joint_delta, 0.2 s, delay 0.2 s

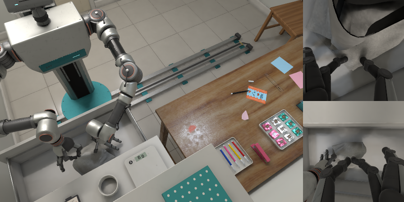R joints 85 38 -88 112 71 -79 159, 633 -149 814, 30 11 -95, 11 -99 -8, 0, tips 0 -15 144, 23 77 145, 0 2 146, -23 87 141. L joints 82 6 -112 65 -85 65 -71, 556 -12 618, -2 -3 -100, -64 -77 3, 29, tips 0 25 145, 23 -99 132, 0 -22 145, -23 -103 129. Torso joints 527. Base. Camera 1050 36 1857, -42 25 -87, 50 87 1

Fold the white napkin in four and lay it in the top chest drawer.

R500500500500501500500500t500536477i500500500m500455457r500502499 L497500500498500498498471t500486496i500507506m500516496r500510508 B500500500
